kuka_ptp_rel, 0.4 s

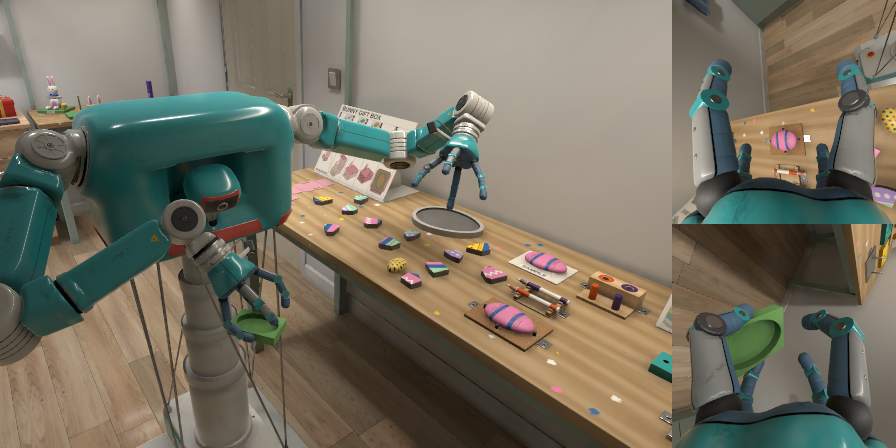R joints 52 37 -55 131 33 -84 98, 418 -50 138, 55 39 -73, 83 -28 48, 70, tips 0 -49 123, 34 0 122, 0 34 122, -45 0 123. L joints 16 68 17 103 -69 89 -131, 421 399 272, 32 -70 -64, -91 -43 1, 126, tips 0 73 123, 73 0 123, 0 -73 123, -73 0 123. Torso joints 434. Base. Camera 988 -360 615, -71 56 -42, 62 78 1

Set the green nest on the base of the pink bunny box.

R: PTP_REL {A1 0.00, A2 0.00, A3 0.01, A4 -0.07, A5 0.03, A6 0.05, A7 -0.04}
R: GRIP(48.4)
R: SET_thumb({thumb_x 0.0, thumb_y -0.4, thumb_z 0.1})
R: SET_index({index_x 0.1, index_y 0.0, index_z 0.0})
R: SET_middle({middle_x 0.0, middle_y 0.1, middle_z 0.0})
R: SET_ring({ring_x -0.4, ring_y -1.0, ring_z -0.1})
L: PTP_REL {A1 0.07, A2 0.00, A3 -0.09, A4 -0.07, A5 -0.02, A6 0.00, A7 -0.02}
SET_base({forward -125.1, left 0.0, turn_left 0.01})
